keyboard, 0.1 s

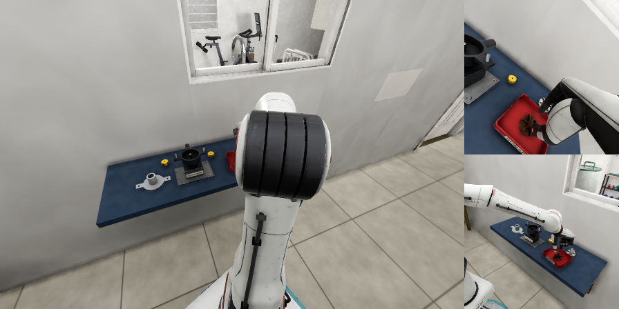R 59 532 681, 3 100 3, -37 -2 93, 15, tips 22 41 177, 22 93 179, 9 62 105, -14 57 94, -31 55 85. Base. Camera 613, 0 64 77, 100 0 0

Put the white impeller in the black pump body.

> z43 thumb 0 -18 0 index 3 18 0 middle -1 18 28
